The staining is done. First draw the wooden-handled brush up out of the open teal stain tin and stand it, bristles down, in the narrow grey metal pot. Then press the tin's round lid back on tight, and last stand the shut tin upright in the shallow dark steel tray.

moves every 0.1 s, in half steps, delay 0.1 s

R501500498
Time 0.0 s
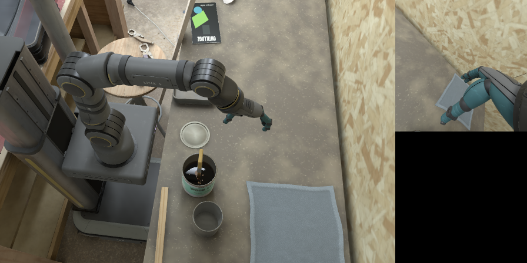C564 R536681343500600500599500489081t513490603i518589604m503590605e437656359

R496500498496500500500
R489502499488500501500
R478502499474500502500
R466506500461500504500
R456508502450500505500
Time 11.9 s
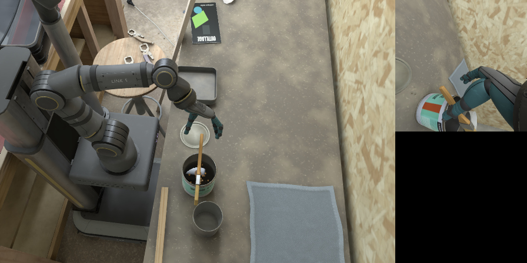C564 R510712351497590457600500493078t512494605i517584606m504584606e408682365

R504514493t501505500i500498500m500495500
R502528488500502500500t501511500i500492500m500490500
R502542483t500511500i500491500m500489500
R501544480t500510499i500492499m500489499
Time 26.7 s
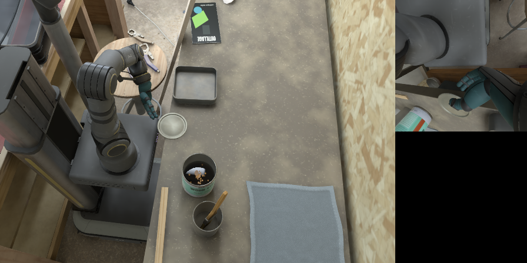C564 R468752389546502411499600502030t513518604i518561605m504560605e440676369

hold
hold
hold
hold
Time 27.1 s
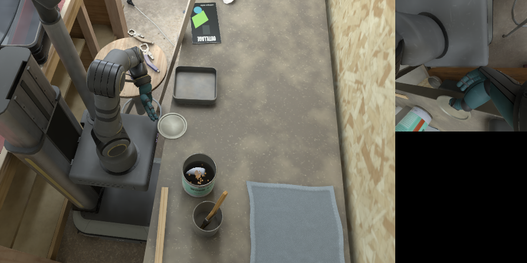C564 R468754389546500411500600500030t513518604i518561605m504560605e445677372

hold
R501498498
R500498496
hold
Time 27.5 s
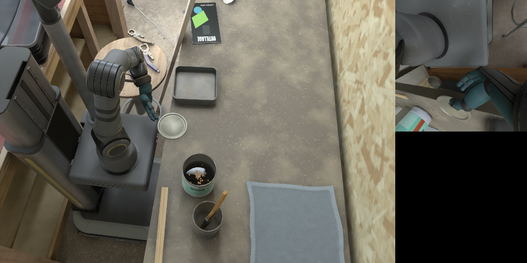C564 R468754389545500411500600500030t513518604i518561605m504560605e445677372

hold
hold
hold
R511498492t500504500i500495500m500495500
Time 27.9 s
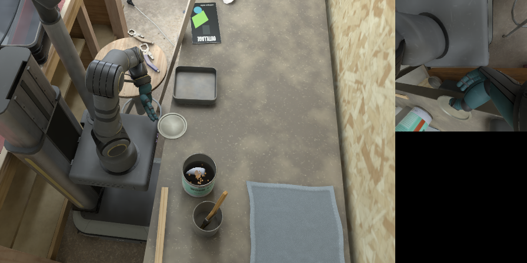C564 R468754389545500411500600500030t513518604i518561605m504560605e444677372

R520498484
R530498473i500495500m500495500
R534500470t500503500
R534500470t500503500i500497500
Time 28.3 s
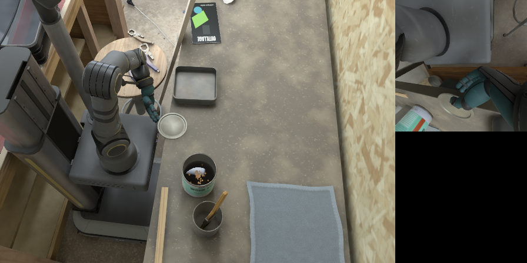C564 R471754386545500411500600500021t513522604i518556605m504555605e443677371

R530500473t501513496i500491497m500496498
R521498482t499500500i500499500m499500500
Rt500508498i500495498m500497499
Rt499495502i500505501m500502501
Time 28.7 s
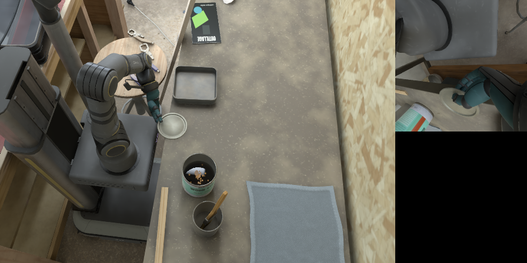C564 R475754383545500411500600500010t514529602i518550604m504553604e440676369

Ri500504501
R501500498
hold
hold
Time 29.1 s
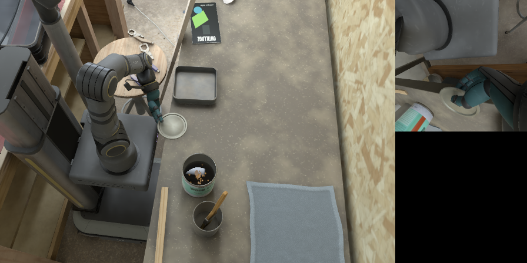C564 R476754382545500411500600500017t512525604i518554605m504554605e440676368

Rt500503500i500498500m500498500
Rt500505500i500495500m500495500
Rt500505500
Rt500505500i500495500m500495500
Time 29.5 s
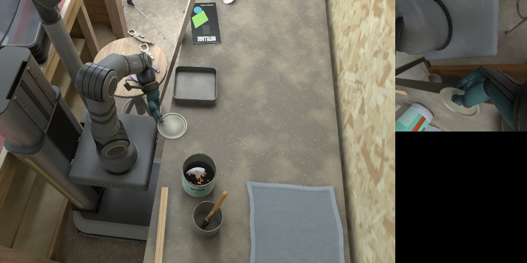C564 R476754382545500411500600500012t513527604i518552605m504552605e440676368

Rt500504500i500495500m500495500
Rt500504500i500495500m500495500
Rt500505500i500494500m500495500
Rt500501500i500496500m500499500
